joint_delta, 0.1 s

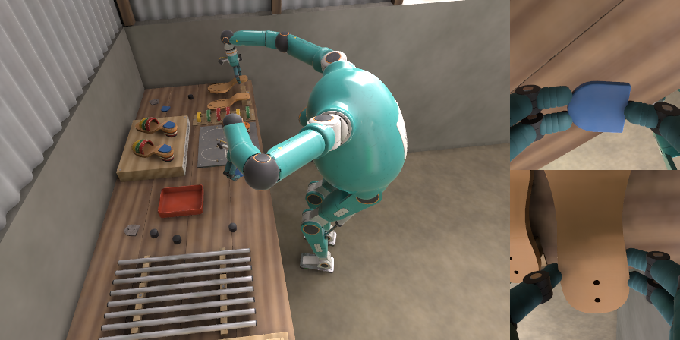R joints 100 65 -70 47 -90 99 -105, 600 -457 104, -16 -6 -99, 32 -95 0, 53, tips 0 -37 145, 12 32 146, -12 35 146. L joints 105 94 -79 133 -81 80 -47, 375 272 110, -2 0 -100, -34 -94 1, 41, tips 0 32 130, 12 -26 130, -12 -26 130. Torso joints 403. Base. Camera 74 1050 956, 21 -68 -71, -97 -25 -4

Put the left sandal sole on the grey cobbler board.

R516518506543506523530485t500534488i500473492m500471492 L500500500500500500500485t500492497i500508497m500508497 B500500500
